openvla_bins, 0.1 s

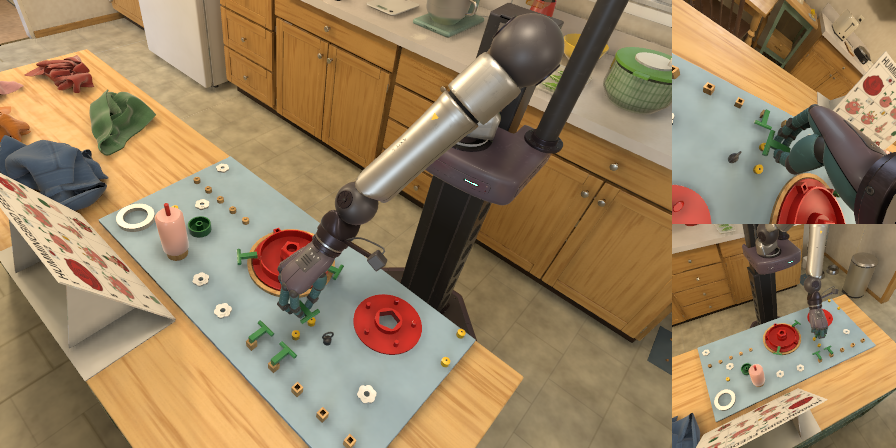R -64 161 882, -9 71 69, -81 36 -47, 7, tips 15 35 124, 23 56 126, 6 58 125, -10 42 56, -22 42 51. Base. Camera 843, 9 -70 -71

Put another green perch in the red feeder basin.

125 123 132 126 139 138 0 128 128 128 128 128 128 128 128 128 128 128 128 128 128 128 128 128 128
